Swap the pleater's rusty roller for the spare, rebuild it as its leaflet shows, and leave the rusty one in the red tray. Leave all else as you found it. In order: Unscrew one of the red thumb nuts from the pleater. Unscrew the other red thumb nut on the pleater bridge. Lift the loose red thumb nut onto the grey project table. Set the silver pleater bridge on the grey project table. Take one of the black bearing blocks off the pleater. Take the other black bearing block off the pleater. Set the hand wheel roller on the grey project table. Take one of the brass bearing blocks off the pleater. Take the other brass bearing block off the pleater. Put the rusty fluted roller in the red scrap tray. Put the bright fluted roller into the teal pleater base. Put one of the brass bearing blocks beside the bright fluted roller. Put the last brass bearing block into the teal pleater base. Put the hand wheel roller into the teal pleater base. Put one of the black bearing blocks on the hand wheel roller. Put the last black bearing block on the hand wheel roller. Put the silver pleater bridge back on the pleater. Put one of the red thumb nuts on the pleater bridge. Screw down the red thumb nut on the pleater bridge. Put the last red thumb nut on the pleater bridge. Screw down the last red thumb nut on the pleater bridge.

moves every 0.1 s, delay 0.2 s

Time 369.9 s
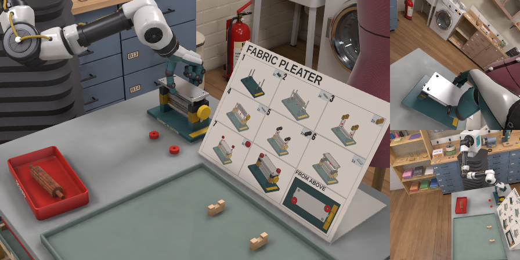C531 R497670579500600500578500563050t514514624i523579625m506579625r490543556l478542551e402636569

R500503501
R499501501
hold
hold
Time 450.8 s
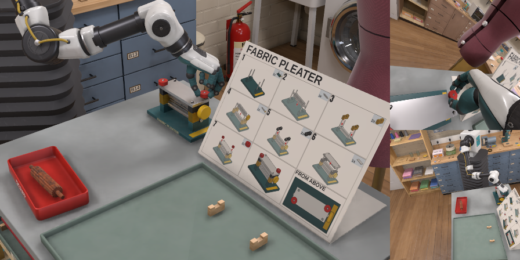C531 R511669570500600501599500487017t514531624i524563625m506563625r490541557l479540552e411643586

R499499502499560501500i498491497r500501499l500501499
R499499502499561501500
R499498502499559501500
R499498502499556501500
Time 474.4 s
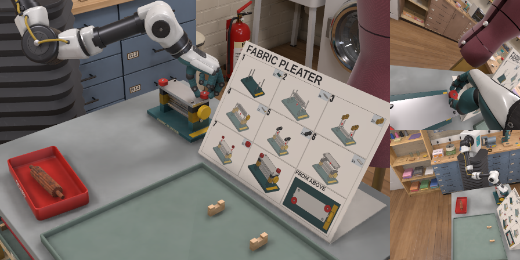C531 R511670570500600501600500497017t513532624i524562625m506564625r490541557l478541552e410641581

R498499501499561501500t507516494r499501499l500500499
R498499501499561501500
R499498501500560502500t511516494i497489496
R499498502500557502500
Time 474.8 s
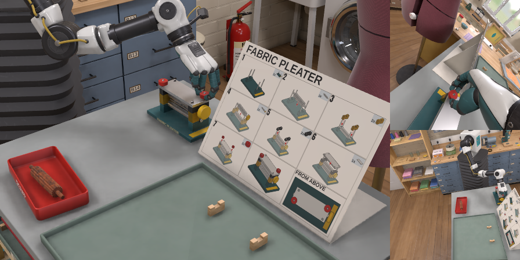C531 R511670570501600501563500423017t511532623i525562625m506564625r490542557l478542551e418645601

R499497502499550502500t513518495m499492497r500501500
R497497502499530502500
R496497502499512501500
Rt511517495i497491497m500490496
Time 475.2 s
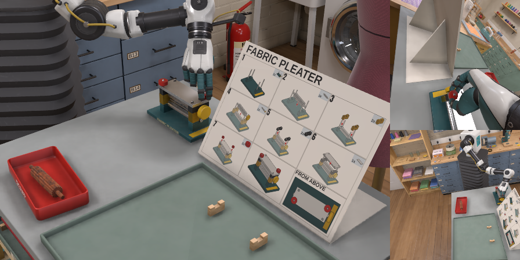C531 R512670570501600501488501401016t512531623i525561625m506564625r490543556l478542551e435633611

hold
hold
Rt508512497i498493498m500493497
Rt502503499i499498499m500498499
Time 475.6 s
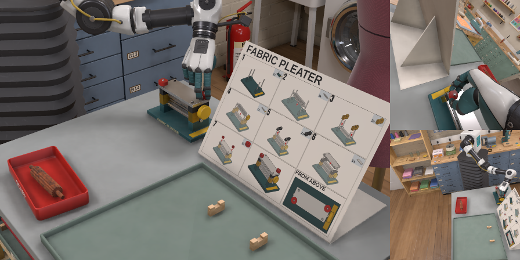C531 R512670570501600500478500402016t513532624i525561625m506564625r490543556l478542551e437631612

Rt500499500i500501500m500501500
R496497501500500501500t500497500i500503500m500503500
R496494501500494501500t501495500i500507500m500505500
R497491502500488501500t502490500i500511499m500508500r500500503l500499501
R498490502500485501500i499510500m500505500r500498506l501498505
R499489501500483501500t502494501i499506500m500503500r500499504l501499504
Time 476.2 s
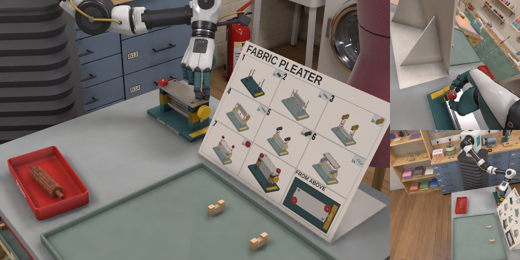C531 R511669570501600500484500401026t513527624i525567625m506569625r490543556l478542551e435633611

R498489498500481500500t501486501i499513501m500513500r500498505l501499506
R496487496500480500500t501479500i499520500m500521500
R493486493500473500500r500498503l500499504
R491485490501465500500r500500502l500500502
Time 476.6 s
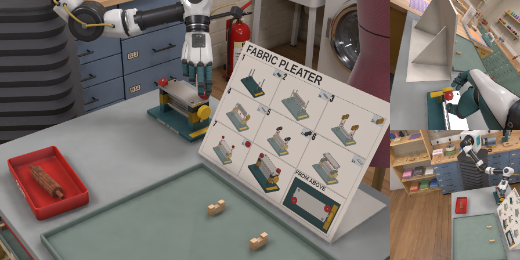C531 R511665570500600500510500401053t515513625i524581626m506581626r490541563l479539557e430638608

R490484488501459500500t500497500i500502500r500500502
R490483487500455500500
R489483487500453499500
R490483488500454499500
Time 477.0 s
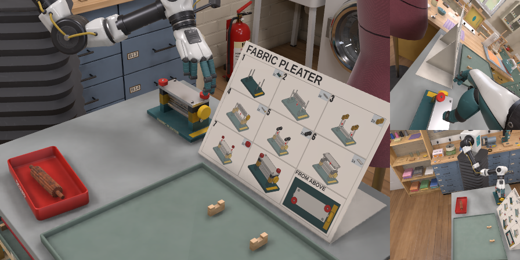C531 R507659565500600500560500420080t515499624i524594625m506594625r490540566l478539559e417642593

R490482488500455500500
R490483489501456500500
R490484489501457500500
R490483488501458500500
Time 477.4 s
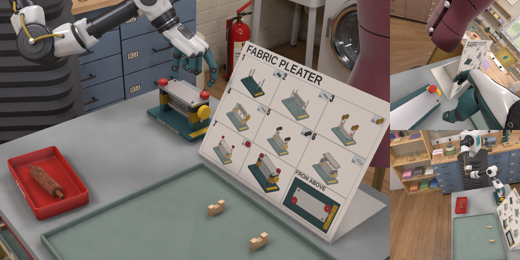C531 R503652559500600499597500476080t515499624i524594625m506594625r490540566l478539560e404632565

R491484488502462500500
R493486490502466500500
R495488492501472500500
R496490493501478500500
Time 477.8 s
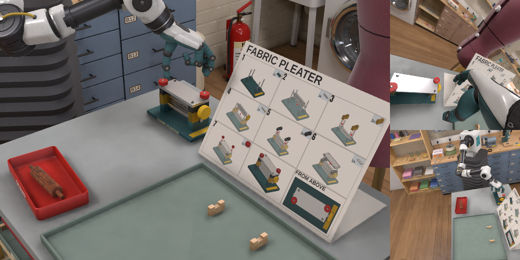C531 R500647555500600499596501529080t515499624i524594625m506594625r490540566l478539560e400618552

R496493495501484500500
R497495498500490500500
R498496500500495500500
R498497500500498500500
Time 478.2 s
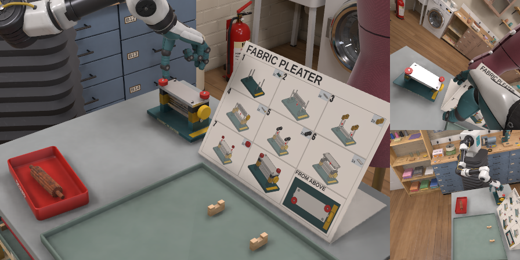C531 R498644551500600500579500561080t515499624i524594625m506594625r490540566l478539560e405613551

R499498501
hold
hold
hold
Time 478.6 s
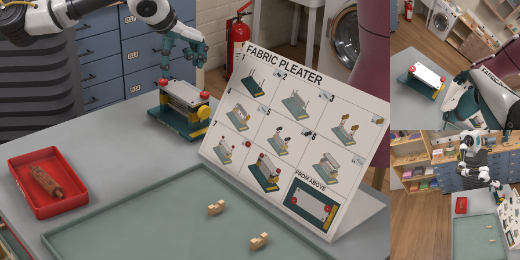C531 R498643551500600500577500564080t515499624i524594625m506594625r490540566l478539560e405613551

hold
hold
R500499500
hold
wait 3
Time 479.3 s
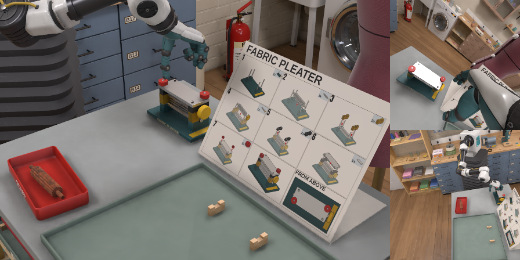C531 R498643551500600500577500563080t515499624i524594625m506594625r490540566l478539560e405613551

hold
hold
hold
hold
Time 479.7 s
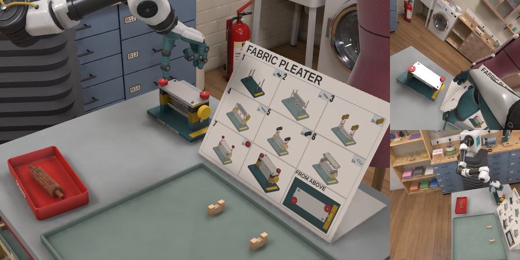C531 R498643551500600500577500563080t515499624i524594625m506594625r490540566l478539560e405613551

hold
hold
hold
hold
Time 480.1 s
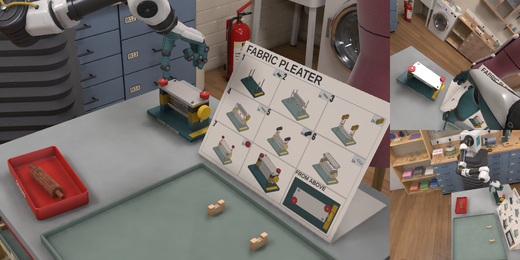C531 R498644551500600500577500563080t515499624i524594625m506594625r490540566l478539560e405613551

done
